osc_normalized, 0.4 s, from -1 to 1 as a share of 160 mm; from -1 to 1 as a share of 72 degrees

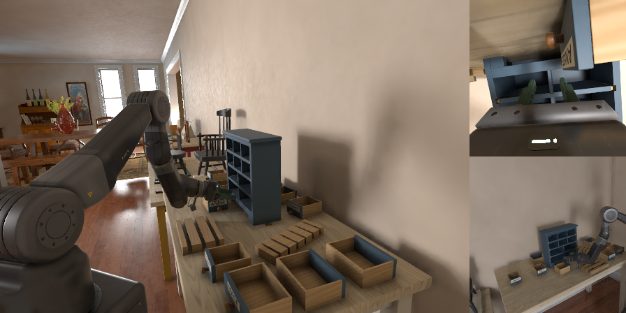R 115 711 859, 72 61 -33, -63 78 6, 49. Base. Camera 533 -231 1252, -38 90 -21, 93 38 -4

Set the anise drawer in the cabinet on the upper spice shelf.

[-0.079, -0.119, 0.042, -0.044, 0.361, -0.166, -0.93, 0.000, 0.000, 0.000]
